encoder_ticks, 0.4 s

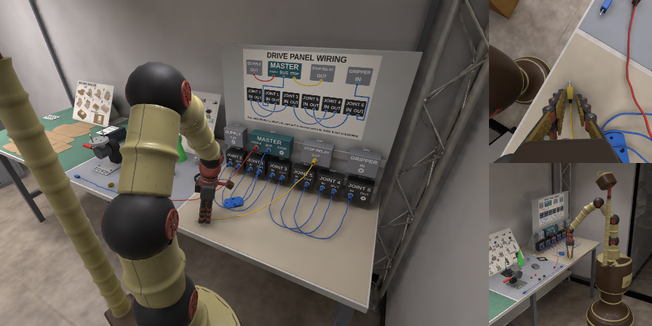R joints -35 2 31 109 17 41 -115, 362 299 27, -14 13 -98, 68 74 0, 24. Torso joints 104. Base. Camera -60 -323 736, 62 58 -54, 67 -74 -3
1645,2070,2406,3289,2236,2514,739,24,104,0,0,2048

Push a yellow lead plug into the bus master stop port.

1646,2072,2408,3288,2237,2510,737,0,104,0,0,2048
